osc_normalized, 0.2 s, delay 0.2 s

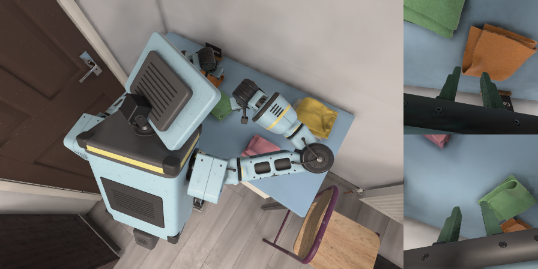R 405 -294 978, 28 0 -96, -43 90 -12, 34. L 593 -103 920, 35 -4 -94, 31 95 7, 34. Base. Camera -52 -324 1746, 34 21 -92, 30 -95 -10

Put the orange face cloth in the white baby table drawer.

[0.000, 0.000, 0.000, 0.000, 0.000, 0.000, 0.39, 0.022, 0.042, -0.003, -0.012, 0.019, 0.000, 0.32, 0.000, 0.000, 0.000]
